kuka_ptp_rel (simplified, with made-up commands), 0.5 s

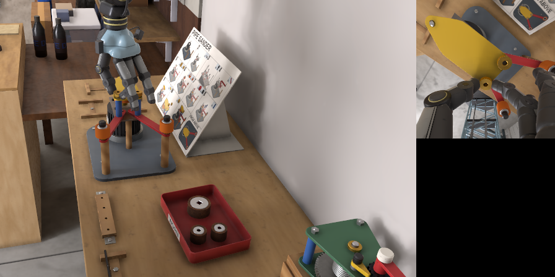R joints -15 22 -24 116 13 44 78, 621 -51 1045, 0 0 -100, -7 -100 0, 19, tips 0 -22 175, 30 97 176, 0 20 177, -30 95 176. Torso joints 538. Camera -220 -833 1572, 75 43 -51, 53 -84 7

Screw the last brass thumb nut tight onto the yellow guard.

PTP_REL {A1 -9.11, A2 2.13, A3 -11.40, A4 -0.04, A5 6.86, A6 1.38, A7 43.48}
GRIP(4.9)
